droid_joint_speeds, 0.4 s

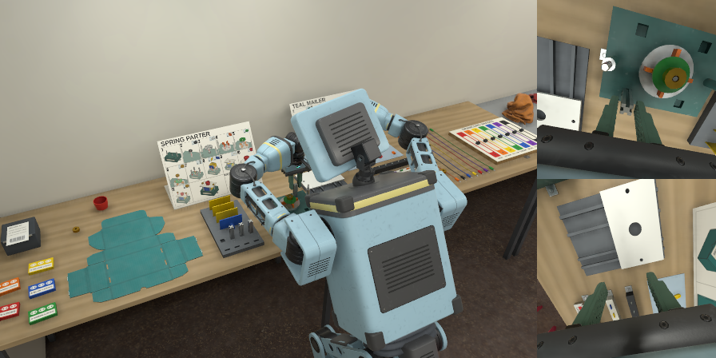R joints 135 31 -89 72 -82 101 -48, 615 -224 980, -1 0 -100, 100 -2 -1, 60. L joints 131 16 -91 86 99 -92 70, 533 35 914, -1 0 -100, 1 100 0, 25. Torso joints 329. Base. Camera -766 738 2002, 74 -33 -58, -42 -91 -1

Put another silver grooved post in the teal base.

[0.00, 0.00, 0.00, 0.00, 0.00, 0.00, 0.00, 0.45, 0.11, 0.04, 0.10, -0.01, 0.10, -0.15, -0.02, 0.77, 0.000, 0.000, 0.000, 0.000]
